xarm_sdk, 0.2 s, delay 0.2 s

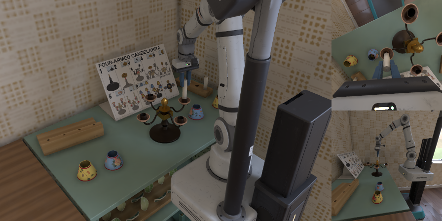R 475 -163 236, 0 0 -100, 26 97 0, 20. Base. Camera -419 694 928, 64 -53 -56, -64 -77 -1
arm.set_servo_cartesian([474.9, -162.6, 236.5, 179.8, 0.1, 165.1])
arm.set_gripper_position(151)
base.move(0.0, 0.0, 0.0)

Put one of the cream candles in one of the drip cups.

arm.set_servo_cartesian([475.0, -162.8, 226.1, 179.8, 0.1, 165.1])
arm.set_gripper_position(120)
